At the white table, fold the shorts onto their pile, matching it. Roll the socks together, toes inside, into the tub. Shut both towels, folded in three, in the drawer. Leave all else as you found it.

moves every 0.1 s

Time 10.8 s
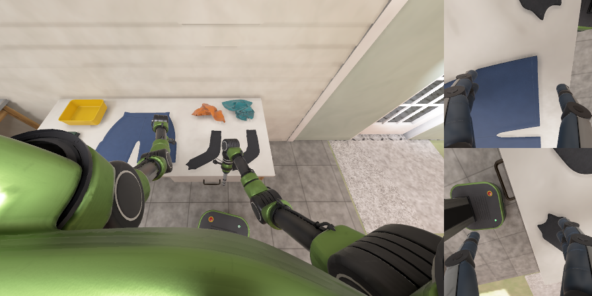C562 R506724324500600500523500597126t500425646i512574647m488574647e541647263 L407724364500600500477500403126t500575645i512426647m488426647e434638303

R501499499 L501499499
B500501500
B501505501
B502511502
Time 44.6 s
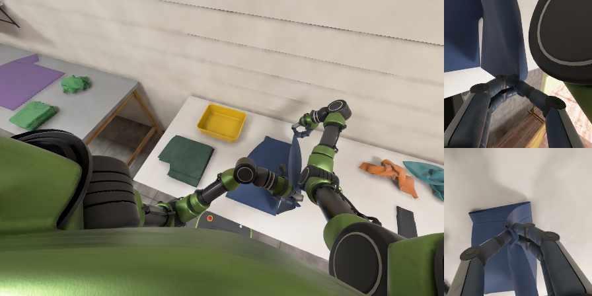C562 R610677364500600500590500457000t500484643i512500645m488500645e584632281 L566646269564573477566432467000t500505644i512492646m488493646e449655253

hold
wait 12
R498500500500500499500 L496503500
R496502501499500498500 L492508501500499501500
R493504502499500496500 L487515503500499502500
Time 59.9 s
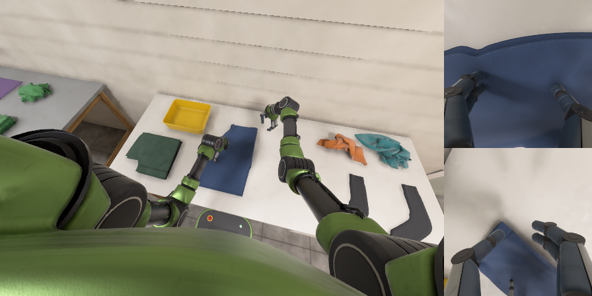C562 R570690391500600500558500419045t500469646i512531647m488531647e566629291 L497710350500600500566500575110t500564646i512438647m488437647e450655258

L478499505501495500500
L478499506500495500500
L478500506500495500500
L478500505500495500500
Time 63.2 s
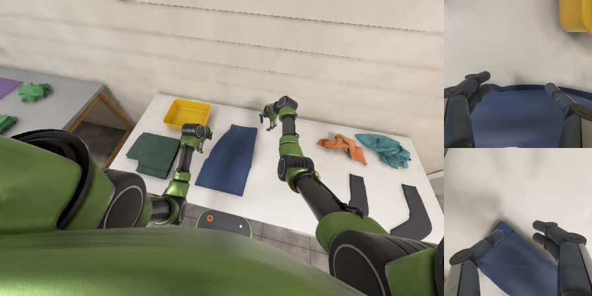C562 R569690391501600498556498417049t500466645i512532647m488532647e565628292 L473698360499600499555501584091t500555646i512447647m488447647e449654261

R491498503497505499500m500501500 L533486519497503502500t500489500i500511500m500512500
R491498503497505498500 L535487522497503501500t500489500i500511500m500512500
R490499502497505499500 L534488524498503501500t500489500i500511500m500512500
R491498501498505499500 L534488525498504501500t500489500i500511500m500510500
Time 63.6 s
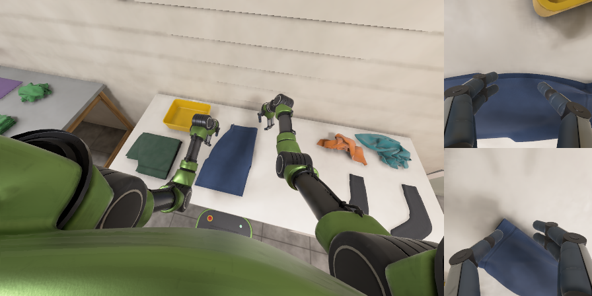C562 R566690392502600494551494414050t500466645i512533647m488533647e563626294 L486694368497600495558506581062t500541646i512461647m488462647e453652273

R491498501498504499500 L533488525499504501500t500493499i500505499m500505499
R492497501498504499500 L532487526500504501500t500498500i500502500m500503500
R492497501498504499500 L531487526500504500500t500494499i500505499m500505499
R492498501498504499500 L531488526500504500500t500485497i500512498m500512498
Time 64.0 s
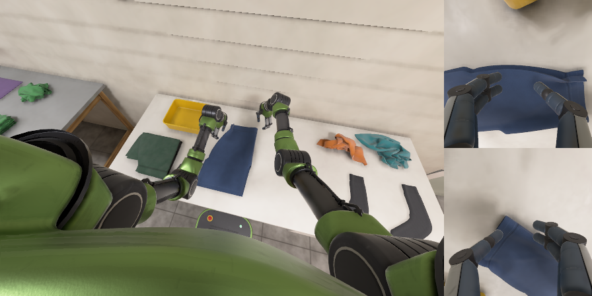C562 R563689393503600491546491412050t500466645i512533647m488533647e562624296 L496690377495600494562507578049t500534645i512467646m488468646e459648284

R492498501499504499500 L531491527500504500500t500496500i500503500m500503500
R492498502499503498500 L532494528500504500500t500503501i500498501m500497501
R492497501499504498500 L532496528499504500500i500495501
R492497501498504499500 L532498528499505501500
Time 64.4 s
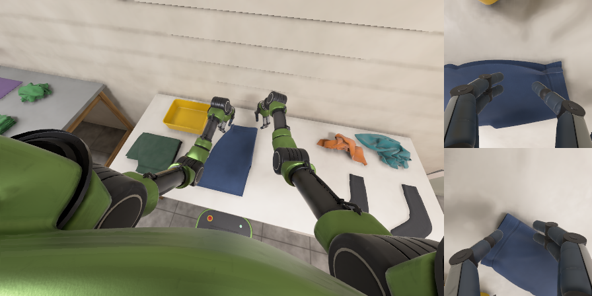C562 R560689394504599490542489410050t500466645i512533647m488533647e560623297 L507688387495600493565509575048t500533646i512468647m488468647e465642296

R492498501498504499500 L531499528499505501500t500502500
R492498501499503499500 L531500529499505501500
R492497501499503499500 L532500528499504501500
R491497501499504499500 L531500527498505502500
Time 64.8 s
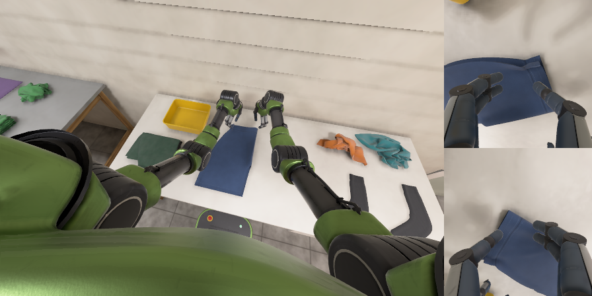C562 R558689395504599488539487409050t500466645i512533647m488533647e558621299 L516689395493599492569511572050t500534646i512467647m488467647e473632308

R492497501499504499500 L527499523499504502500
R493498501 L520497517499504501500
R495498500500502499500 L512497509
hold
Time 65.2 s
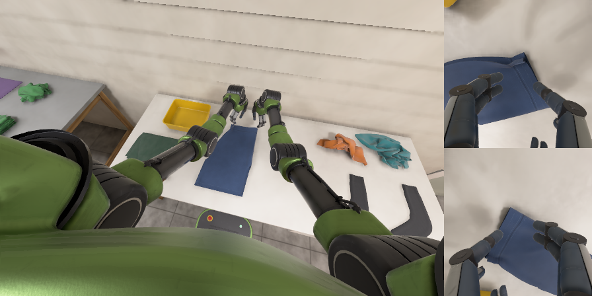C562 R556688395505599487535486407050t500466645i512533647m488533647e557620300 L524688402490599490572514568050t500534646i512467647m488467647e479620317

hold
hold
hold
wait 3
R500498497
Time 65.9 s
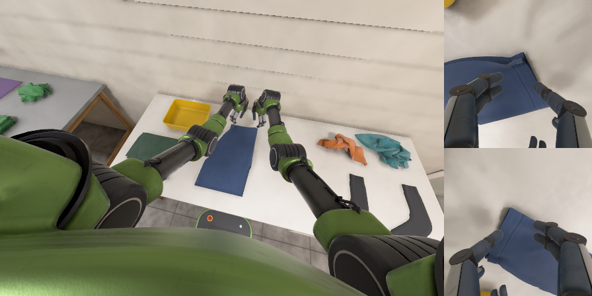C562 R556688395505599487535486407050t500466645i512533647m488533647e557620300 L525688402491599491572513568050t500534646i512467647m488467647e479620318

hold
hold
hold
hold
R500501499 L500501499
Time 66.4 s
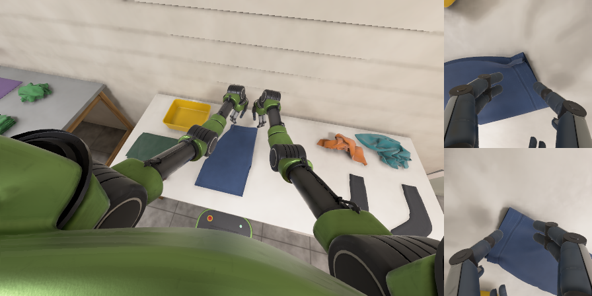C562 R556688395505599487535486407050t500466645i512533647m488533647e557620300 L525688402491599491572513568050t500534646i512467647m488467647e479620318

R500508499e501504504 L500508499e502504503
R500517499e501513504 L500517499e502513503
R500526498e501521504 L499525498e502522503
R500529498e501522504 L499529499e502522503
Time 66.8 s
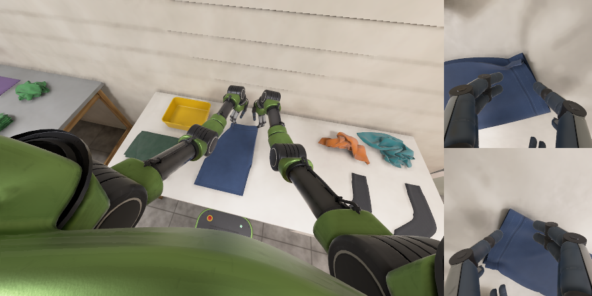C562 R556689395505599487535486407050t500466645i512533647m488533647e557619300 L525689403491599491572513568050t500534646i512467647m488467647e480618318

R500528499e501521504 L499528499e502521503
R500522498e500522503 L500522498e501522503
R500513498e500517502 L500512498e501517502
hold
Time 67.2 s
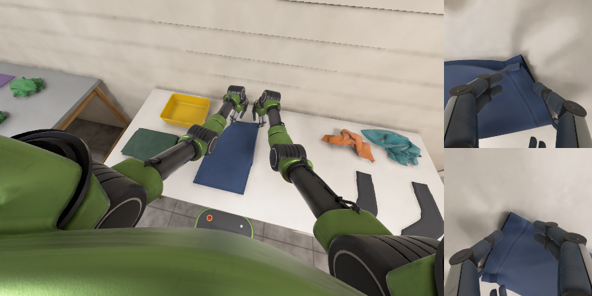C562 R556689395505599487535486407050t500466645i512533647m488533647e557620300 L525689402491599490572513568050t500534646i512467647m488467647e479620318

hold
hold
R499499499
L499500499
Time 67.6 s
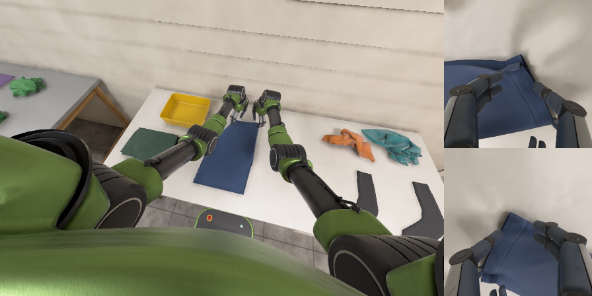C562 R556688395505599487535486407050t500466645i512533647m488533647e557620300 L525688402491599491572513568050t500534646i512467647m488467647e480620318

hold
L500500499
R499501498 L501501498
R498504499 L503503498500500501500
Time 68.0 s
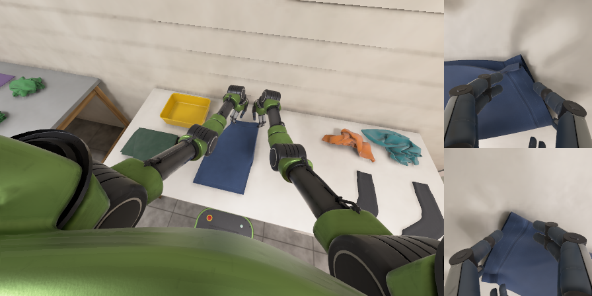C562 R556688395505599487535486407050t500466645i512533647m488533647e557620300 L525689403491599491572513568050t500534646i512467647m488467647e480619318

R497507500 L505506498
R496509501 L505508499
R496509501500499501500 L504510499
R495509501 L500510499
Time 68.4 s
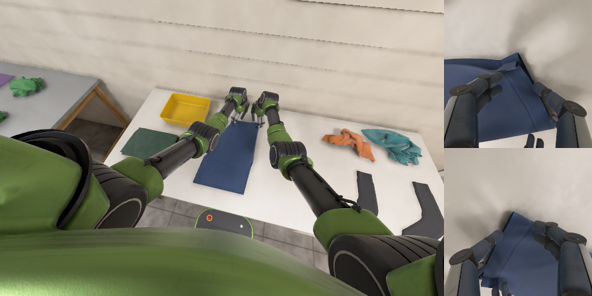C562 R555691396505599487535486407050t500466645i512533647m488533647e556618301 L526692403490599490572514568050t500534646i512467647m488467647e481617320

R495509500 L497509499
R495508499 L494507499
R496506499 L493506499
R497503499 L494504499
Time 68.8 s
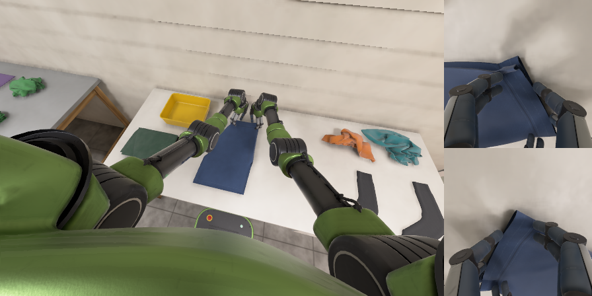C562 R553695397505599487536486408050t500466645i512533647m488533647e556616303 L525695403490599490572514568050t500534646i512467647m488467647e481616320

hold
hold
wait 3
L499498498
L498497497
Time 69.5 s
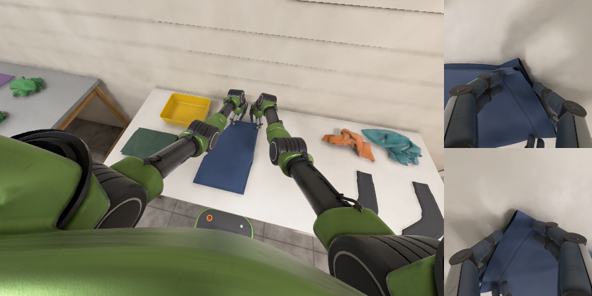C562 R553695397505599487536486408050t500466645i512533647m488533647e556615304 L525695403490599490572514568050t500534646i512467647m488467647e481616320

hold
hold
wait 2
L500500498
R500501497 L499501498
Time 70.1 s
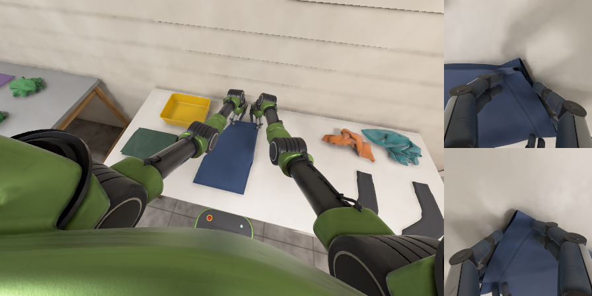C562 R553695397505599487536486408050t500466645i512533647m488533647e556615304 L524695403490599490572514568050t500534646i512467647m488467647e480617320

R500502497 L499502498
R500503497 L499503498
R500503498 L499503498
R500503497 L499503498
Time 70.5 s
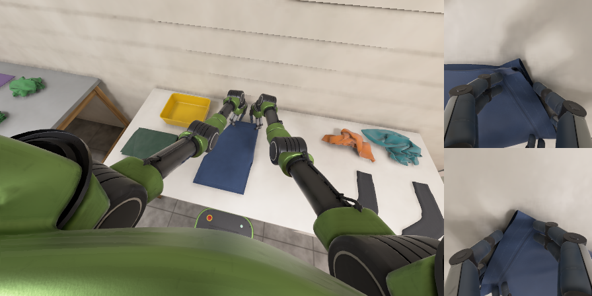C562 R553696397505599487536486408050t500466645i512533647m488533647e556615304 L524696403490599490572514568050t500534646i512467647m488467647e481616320

R500503497 L499503497
L498504497
hold
Lt500501500
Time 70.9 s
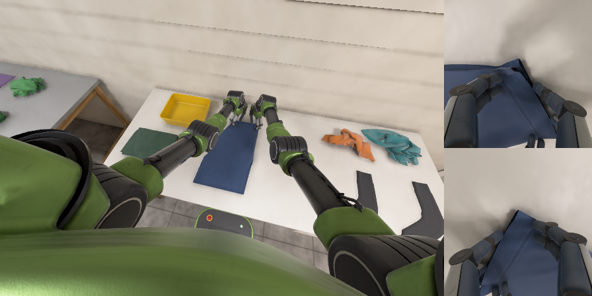C562 R553697397504599487536487408050t500466645i512533647m488533647e556614305 L524697404490599491572513568049t500533645i512467647m488467647e481616321

hold
L498503497
Lt500502501
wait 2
Rt500504501i500495500m500495500 Lt500496501i500505500m500505500
R500502496 L498503496
R500503495t500505500i500495500m500495500 L497503496t500495500i500505500m500505500
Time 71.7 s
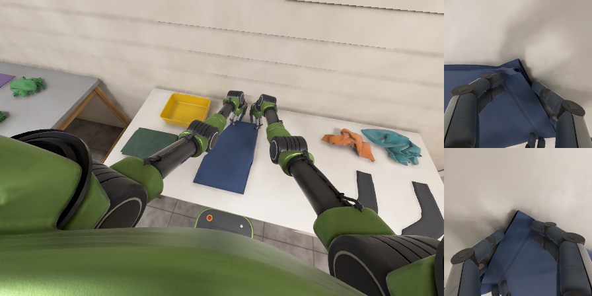C562 R553697397504599488536487408044t500468646i512530647m488530647e556614305 L524697404491599491572513568044t500532646i512470647m488471647e481616321

R501503494t500506500i500495500m500494500 L496503495t500494500i500505500m500505500
R501502493i500495500m500494500 L496503494i500505500m500505500
R501502493t500505500i500495500m500494500 L496502494t500495500i500505500m500505500
R501502493t500505500i500495500m500494500 L496502494t500495500i500505500m500505500
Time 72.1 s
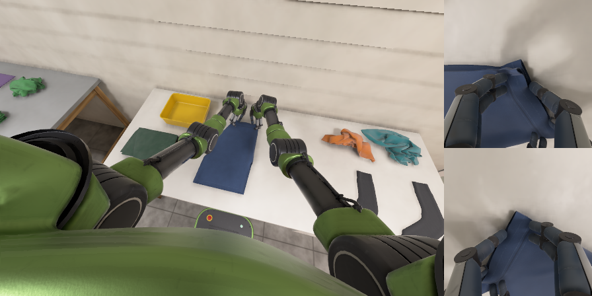C562 R553697396504599488536487408035t500473646i512526647m488524647e556616303 L524697403490599491572513568035t500527646i512475647m488475647e480618320

R501502494t500505500i500495500m500494500 Lt500495500i500505500m500505500
R501502494t500505500i500495500m500494500 L497503495t500495500i500505500m500506500
R501502495t500505500i500495500m500494500 L497503495t500495500i500505500m500506500
R501502495t500505500i500495500m500493499 L496503495t500495500i500506500m500506500
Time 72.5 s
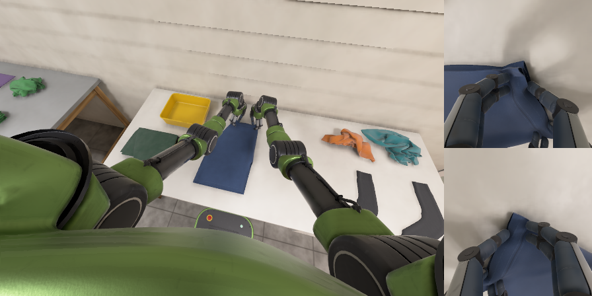C562 R553697395504599487536486408025t500478646i512521647m488519647e556618302 L523697402490599491572513568026t500523646i512479647m488481647e480619319

R501502495t500505500i500494500m500493499 Lt500495500i500506500m500506500
R501503495t500506500i500494500m500493499 L496503496t500494500i500506500m500507500
R501503495t500506500i500494500m500494500 L497503496i500506499m500507499
R501503495t500507499i500494499m500494499 L497503496t500494499i500507499m500507499
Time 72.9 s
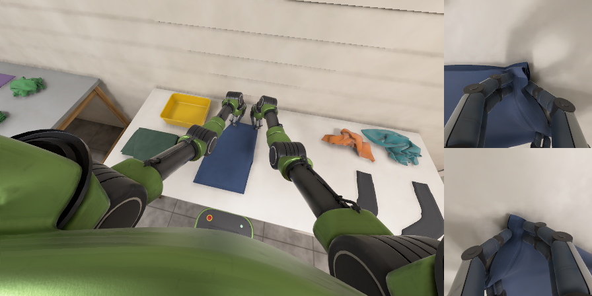C562 R554697395504599487536487408018t500481646i512517647m488515647e556619302 L523697402490599491572513568019t500520646i512483647m488485648e479620319

R502503494t500502499i500493499m500493499 L497503496t500493499m500508499
Ri500493499m500493499 L497503496t500498499i500506500
R502502495 L496503496500500501500i500506500m500505499
R502502495i500494499m500494499 L496504496i500506500m500502499
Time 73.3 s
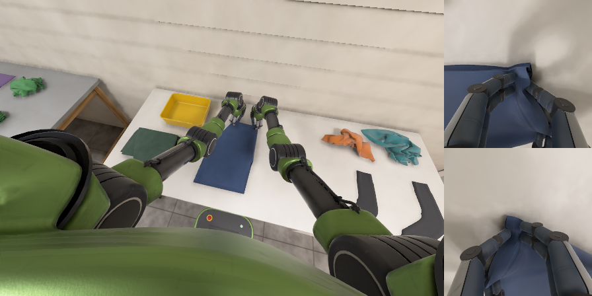C562 R554697394504599487536486408015t500479646i512512647m488511647e556620301 L522697401490599491572514568015t500520646i512488647m488488648e479621318

R501503496t500502499m500494499 Li500506499
Ri500494500m500494500 L498503497t500498499i500507499
Rm500494500 Lt500495498i500504498m500504498
Rt500502499i500494499m500499499 Lt500488496i500508497m500509497
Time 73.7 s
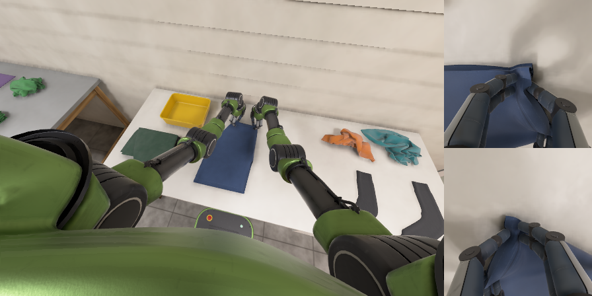C562 R554697394504599487536486408013t500478646i512508648m488508648e556621300 L522697401489599491572514568013t500521646i512491647m488490646e478622317

Ri500493499 Lt500482493i500511494m500513495
Ri500493499 Lt500483493i500512495m500513495
Rt500502499i500496499 L498504498
Rt500508497i500495497m500495498 L498504498
Rt500514495i500491495m500490496
